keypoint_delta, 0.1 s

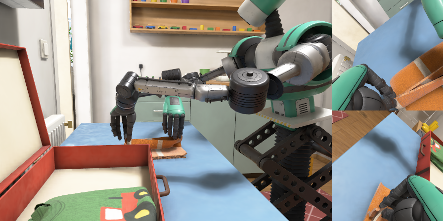R 44 238 902, -1 99 11, 9 11 -99, 0, tips 12 42 124, 22 53 126, 3 54 127, -13 47 121, -28 49 110. L -129 238 859, -2 100 6, 30 7 -95, 0, tips 17 -39 125, 22 -52 126, 9 -54 127, -13 -47 122, -27 -49 110. Base. Camera 304, 0 17 99, 100 -1 0

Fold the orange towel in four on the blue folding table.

R503509485499499509499500509t508540476i496473487m502485492r500500500l500500500 L502508490499501500500501500t504459476i496526487m495515492r500500500l500500500 B500500500
